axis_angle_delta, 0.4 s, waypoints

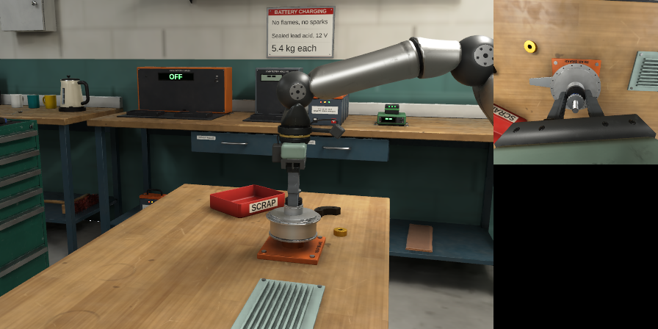R 601 73 117, 0 0 -100, -13 99 0, 36. Camera 418 1104 406, 26 -94 -21, -96 -27 0

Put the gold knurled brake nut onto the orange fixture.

position: 0.0 0.0 0.6; rotation: 0.23 -0.29 -0.93 0.8; gripper: 4.8
